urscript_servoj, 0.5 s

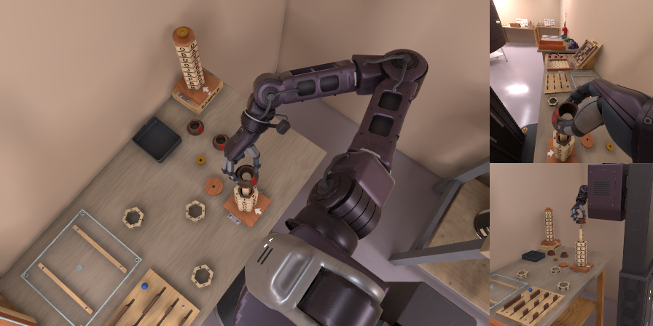R joints 33 83 -46 131 -60 57 164, 269 -160 301, -50 28 -82, 50 87 -1, 35, tips 13 16 105, 20 63 106, 5 63 105, -9 35 47, -18 35 43. Torso joints 761. Base. Camera 126 27 1083, 20 -25 -95, -79 -61 0
servoj([0.5727, 1.4428, -0.8017, 2.2925, -1.0430, 1.0030, 2.8543])
rq_move(144)
set_thumb([0.013, 0.016, 0.105])
set_index([0.020, 0.063, 0.106])
set_middle([0.005, 0.063, 0.105])
set_ring([-0.009, 0.035, 0.047])
set_little([-0.018, 0.035, 0.043])
set_torso([0.761])
set_base([0.000, 0.000, 0.0000])

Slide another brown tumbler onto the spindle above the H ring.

servoj([0.5412, 1.4207, -0.8258, 2.2858, -1.0687, 0.9791, 2.8328])
rq_move(191)
set_thumb([0.015, 0.035, 0.100])
set_index([0.019, 0.054, 0.104])
set_middle([0.005, 0.054, 0.102])
set_little([-0.018, 0.034, 0.043])
set_base([0.000, 0.000, 0.0001])
